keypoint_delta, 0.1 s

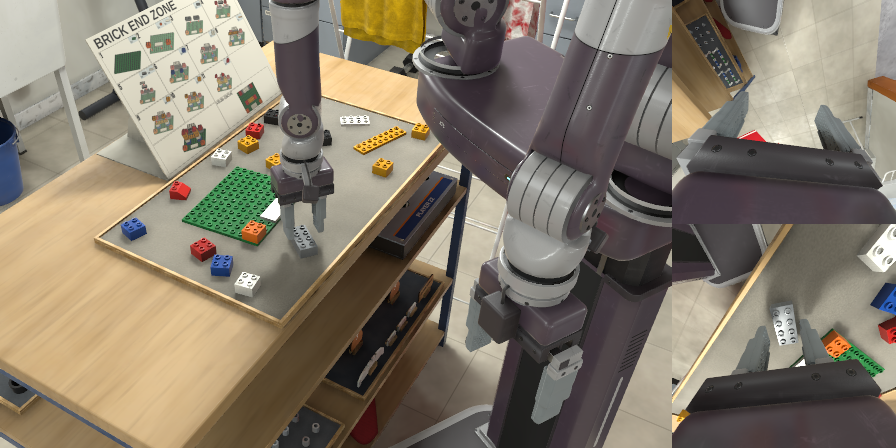R -47 779 967, 1 100 0, -93 1 -37, 44. L 185 573 479, 0 100 0, 49 0 -87, 94. Base. Camera 832, 1 62 78, 100 -1 0

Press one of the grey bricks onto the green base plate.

R499500500 L500500500
